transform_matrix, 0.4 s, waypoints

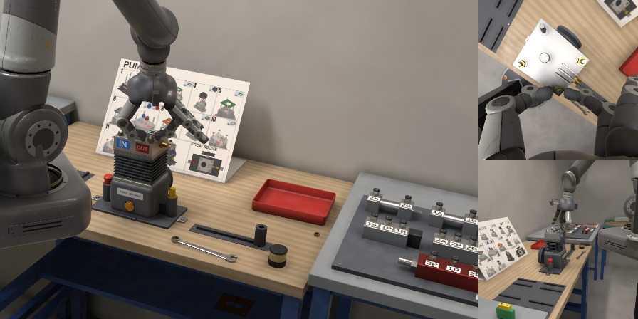R 391 211 999, 7 15 -99, 97 -24 3, 18, tips 0 -22 158, 30 123 159, 0 20 160, -30 124 158. Base. Camera -183 -1186 1596, 47 79 -39, 88 -47 9
matrix: 0.231 0.971 0.065 0.391 0.960 -0.238 0.147 0.211 0.159 0.029 -0.987 0.999; gripper: 0.018; thumb: 0.000 -0.022 0.158; index: 0.030 0.123 0.159; middle: 0.000 0.020 0.160; ring: -0.030 0.124 0.158
base: 0.000 0.000 0.000

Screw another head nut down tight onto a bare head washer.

matrix: 0.144 0.990 0.005 0.391 0.990 -0.144 0.001 0.212 0.002 0.005 -1.000 0.994; thumb: 0.000 -0.021 0.158; index: 0.030 0.125 0.157; ring: -0.030 0.126 0.156
